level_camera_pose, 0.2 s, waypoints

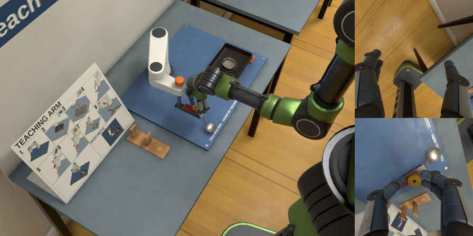R 82 1193 881, 0 100 0, 52 0 -85, 30, tips 0 -24 145, 12 23 146, -12 23 146. L -251 1133 198, -12 99 8, -19 -10 98, 126, tips 0 75 145, 12 -74 147, -12 -74 147. Base. Camera 2092, 1 82 57, 100 -1 0
R520798470500600500552500415030t500500500i500500500m500500500 L437783300488599508481490598126t500500500i500500500m500500500 B500500500

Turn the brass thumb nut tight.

R520798470500600500551500414021t500505500i500496500m500496500
